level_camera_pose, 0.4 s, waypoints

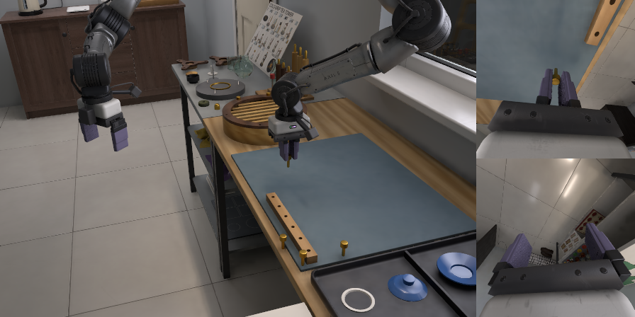R -341 471 1024, 0 100 0, 83 0 -56, 94. L 109 560 1086, 0 100 0, -96 0 -28, 14. Base. Camera 669, -2 46 89, 100 4 0
R415618506500600500583500444094 L527640522500600500404500472014 B500500500

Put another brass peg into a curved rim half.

L511636556500600500404500472000
